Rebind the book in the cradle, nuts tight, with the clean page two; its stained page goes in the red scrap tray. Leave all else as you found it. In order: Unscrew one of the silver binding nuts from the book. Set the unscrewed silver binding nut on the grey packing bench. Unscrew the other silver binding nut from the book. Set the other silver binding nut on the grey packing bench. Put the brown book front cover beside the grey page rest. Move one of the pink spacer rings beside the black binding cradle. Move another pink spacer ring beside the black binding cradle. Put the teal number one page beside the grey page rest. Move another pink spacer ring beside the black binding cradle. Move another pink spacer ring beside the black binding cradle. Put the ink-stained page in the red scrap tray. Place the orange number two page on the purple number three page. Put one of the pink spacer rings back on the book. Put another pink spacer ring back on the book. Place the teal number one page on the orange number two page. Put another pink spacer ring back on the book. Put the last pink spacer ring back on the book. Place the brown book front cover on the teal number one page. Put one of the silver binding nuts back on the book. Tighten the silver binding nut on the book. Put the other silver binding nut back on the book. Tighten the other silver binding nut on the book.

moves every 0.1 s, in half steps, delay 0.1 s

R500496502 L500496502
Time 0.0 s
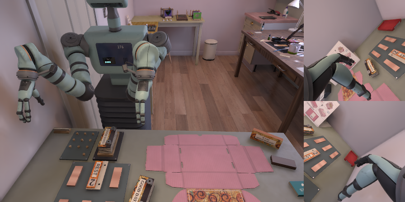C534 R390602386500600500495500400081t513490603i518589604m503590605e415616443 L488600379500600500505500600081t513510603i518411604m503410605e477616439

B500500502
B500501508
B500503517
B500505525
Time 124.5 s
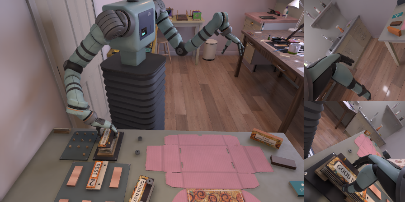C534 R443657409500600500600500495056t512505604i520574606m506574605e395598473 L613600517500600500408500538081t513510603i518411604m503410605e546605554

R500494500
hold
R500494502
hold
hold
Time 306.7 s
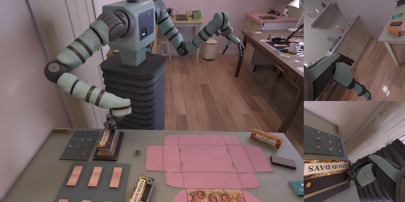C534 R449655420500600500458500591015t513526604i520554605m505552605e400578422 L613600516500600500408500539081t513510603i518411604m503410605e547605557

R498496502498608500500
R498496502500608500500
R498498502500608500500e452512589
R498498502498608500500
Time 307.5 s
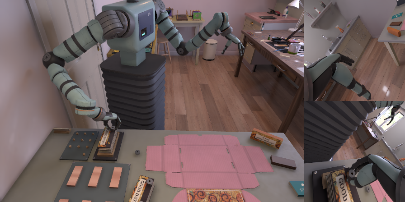C534 R448655419500600500594500534015t513526604i520554605m505552605e384582462 L613600516500600500408500539081t513510603i518411604m503410605e547605557

R500496504498582500500e504518598
R502496504498556498500t502509498i499495499m500496499
R502496502498530500500t501503500i500498500m500499500
Rt500499500i500501500m500501500
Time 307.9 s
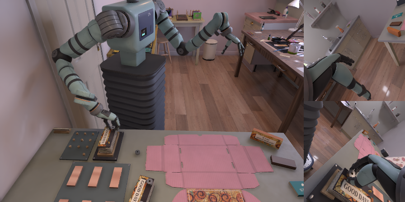C534 R448655420500600500598500479015t513525604i520554605m505552605e385585477 L613600516500600500408500539081t513510603i518411604m503410605e547605556

R502498502500500500500t500499500i500501500m500501500
Rt500499500i500502500m500502500
Rt500498500i500503500m500503500
Rt500494500i500506500m500507500
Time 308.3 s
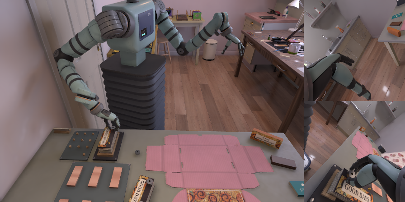C534 R448655419500600500597500477019t512523604i520556605m505554605e385585477 L613600516500600500408500539081t513510603i518411604m503410605e547605556

Rt500494500
Rm500505500
hold
hold
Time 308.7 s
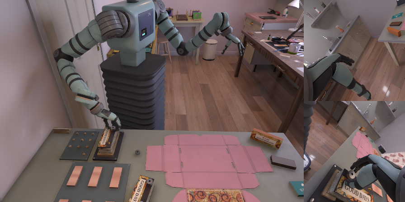C534 R448655420500600500597500478031t512518604i520562605m505561605e385585477 L613600516500600500408500539081t513510603i518411604m503410605e547605556

hold
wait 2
R500496502500480500500
R500494502500454500500
R502496500500426500500e494484416
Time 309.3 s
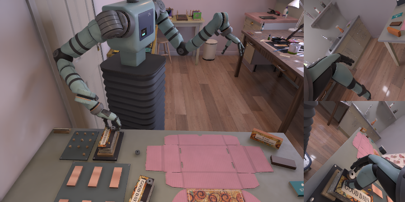C534 R448654420500600500599500489032t512517604i520562605m505561605e384583471 L613600516500600500408500539081t513510603i518411604m503410605e547605556

R502496500500402500500
R502494500502392500500
R502494500502392500500
R502494500500390500500e534490395
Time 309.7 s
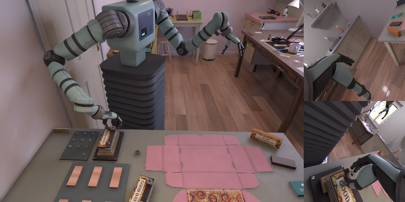C534 R448654420501600500582500558032t512517604i520562605m505561605e386579447 L612600516500600500408500539081t513510603i518411604m503410605e547605557

R502494502500390502500
R502496504500390502500
R500496504500390502500
R500496502500390502500e551498433
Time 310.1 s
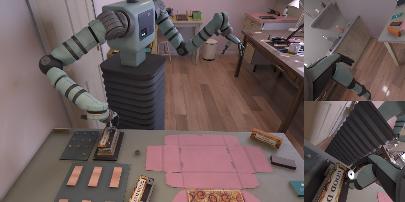C534 R448654420501600500512500599032t512517604i520562605m505561605e395577427 L613600516500600500408500539081t513510603i518411604m503410605e547605557

R500498502500392500500
R500498502500392500500
R500496502498392500500e541502463
R500496504498392500500
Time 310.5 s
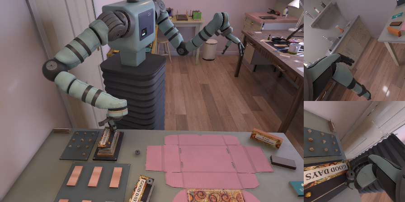C534 R448654420501600500435500576032t512517604i520562605m505561605e405577417 L613600516500600500408500539081t513510603i518411604m503410605e547605557

R498496504500392502500e522512486
R498496504500392502500
R500498504500396500500t500502500i500497500m500498500e498514510
R500498504500418500500t501505500
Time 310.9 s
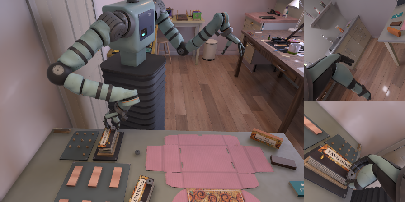C534 R448654420500600500400500502032t512517604i520562605m505561605e407580416 L613600516500600500408500539081t513510603i518411604m503410605e547605557

R498498504498444500500t500503500m500498500
R498500502498472498500t500505500i500494500m500495500e488508516
R498502502t500504500m500495500
R500502502500500500500t500504500i500494500m500495500
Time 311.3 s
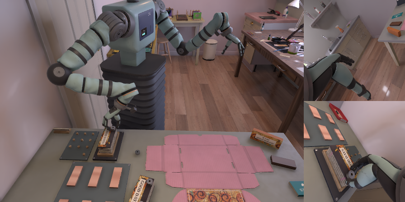C534 R448654420500600500406500467023t513522605i520557606m505558605e405581419 L613600516500600500408500539081t513510603i518411604m503410605e547605557

R500498502500504500500t500504500i500495500m500495500
R500496502500522500500t500501500i499498500m500499500
R500496502500544500500t500505499i499497499m500498499
R500498502500572500500t501510497i499496498m500496498e512496488
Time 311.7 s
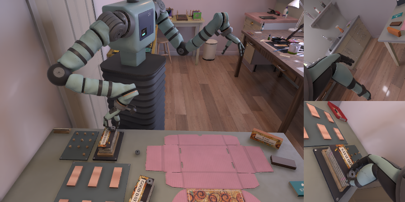C534 R448654420500600500402500478018t512523605i520553606m506555606e407581417 L613600516500600500408500539081t513510603i518411604m503410605e547605557

R500498502500598500500
R500496502500608500500t502512497i499494498m500494498e496488496
R500496502500608500500i499493498m499493497
R500496504500608500500t502513496i499492498m499492497e474494520
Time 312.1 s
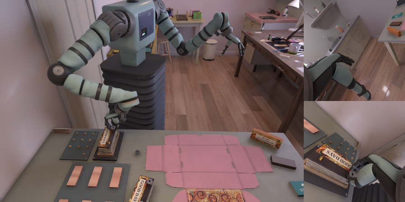C534 R448655420500600500413500549016t513525604i520553605m506554605e406578417 L613600516500600500408500539081t513510603i518411604m503410605e547605557

R498496502500608500500t501513496
R498496502500608498500
R498496502500608498500t501514496e453504553
R498498502500606500500
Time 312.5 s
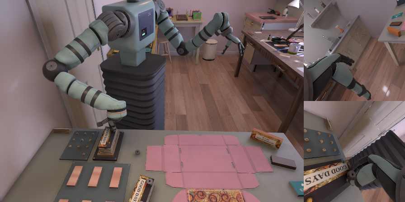C534 R449654420500600500478500598015t512525604i521552605m505554605e397578426 L613600516500600500408500539081t513510603i518411604m503410605e547605557

R498498502500606500500
R498498502498608500500e452510587
R498498502498608500500
R498496504500608500500
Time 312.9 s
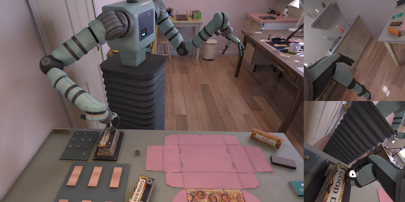C534 R448655419500600500557500582015t512525604i521552605m505554605e387579443 L613600516500600500408500539081t513510603i518411604m503410605e547605557

R500498504500608500500e474516614
R500498502498608500500
R500498504498604500500
R502498504498582498500
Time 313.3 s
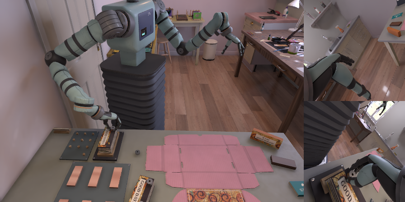C534 R448654419499600501599501514015t512525604i521552605m505554605e384582468 L613600516500600500408500539081t513510603i518411604m503410605e547605557

R502498502498556498500t502510497i499495498m500495498e511518570
R502496502500528500500t501504499i500498499m500498499
R502496502500508500500t500499500i500501500m500501500
R502498500t500499500i500502500m500501500
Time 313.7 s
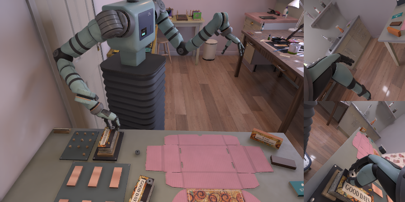C534 R448654420500600500597500477016t512524605i521552605m505554605e385584477 L613600516500600500408500539081t513510603i518411604m503410605e547605557

Rt500499500i500502500m500502500
Rt500498500i500503500m500502500
Rt500495500i500507500m500506500
Rt500494500i499507500m500506500
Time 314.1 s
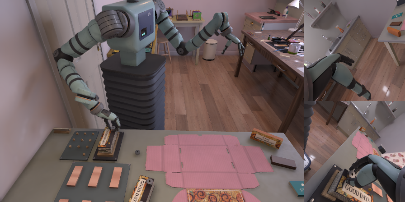C534 R448655420500600500597500478021t512523605i521555605m505557605e385584477 L613600516500600500408500539081t513510603i518411604m503410605e547605557

Rm500504500
hold
hold
hold
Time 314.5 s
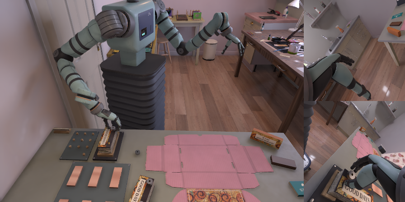C534 R448655420500600500598500478032t512517605i520561605m505561605e385585477 L613600516500600500408500539081t513510603i518411604m503410605e547605557

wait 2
R500496502500480500500
R500496500500454500500
R500496500500426502500e492482416
R500496500500404502500
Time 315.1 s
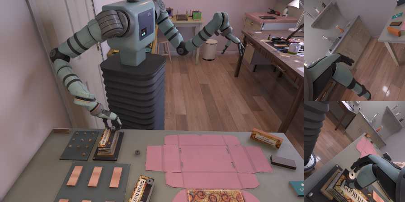C534 R448654420500600500599500510032t512517605i520562605m505561605e383582466 L613600516500600500408500539081t513510603i518411604m503410605e547605557

R500496500500392500500
R502494500502390500500e524488388
R502494502502390500500
R502494502500390500500
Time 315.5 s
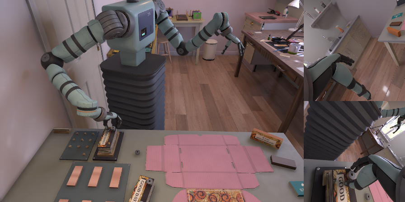C534 R448654420500600500560500580032t512517605i520562605m505561605e388579442 L613600516500600500408500539081t513510603i518411604m503410605e547605557

R502494502500390502500
R500496502500390502500
R500498502500390502500e551496431
R500498502500392502500
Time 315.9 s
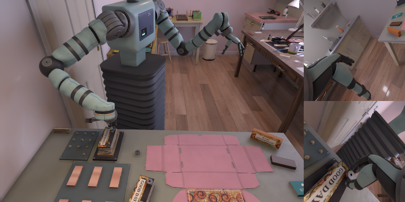C534 R448654420500600500481500598032t512517605i520562605m505561605e398577424 L613600516500600500408500539081t513510603i518411604m503410605e547605557

R500496502500392500500e545502455
R500496504500390500500
R500496504500392502500e532510477
R498496502500392502500
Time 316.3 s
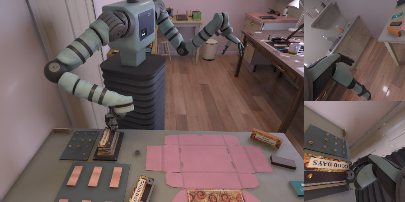C534 R448654420500600500414500552032t512517605i520562605m505561605e406578416 L613600516500600500408500539081t513510603i518411604m503410605e547605557

R498498504500392500500
R500498504500398498500t501503500i500497500m500498500e496514512
R500496504498418500500t501505500i500498500
R498496504498444500500t501503500
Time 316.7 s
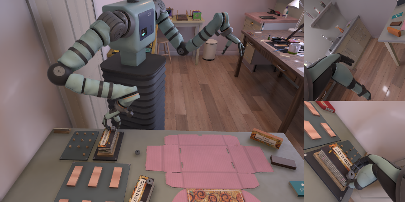C534 R448654420500600500402500479028t513519605i520560605m505560605e407580417 L613600516500600500408500539081t513510603i518411604m503410605e547605557

R498500502500472500500t500505500i500495500m500495500e488508514
R498504502500492500500t500505500m500495500
Ri500495500m500495500
R500498502500504500500t500504500i500495500m500495500
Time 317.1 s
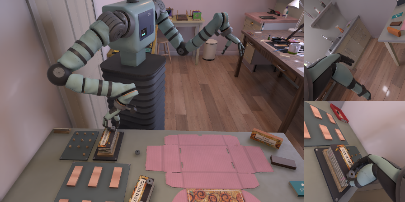C534 R448655420500600500406500467019t513524605i520556605m505555605e405581419 L613600516500600500408500539081t513510603i518411604m503410605e547605557

R500496502500522500500t500502500i500499500m500499500
R500496502500544500500t501507498i499497499m500498499
R500498502500574500500t501512496i499495498m500496498
R500498502498598500500t502514495i499494498m500495497e504492492
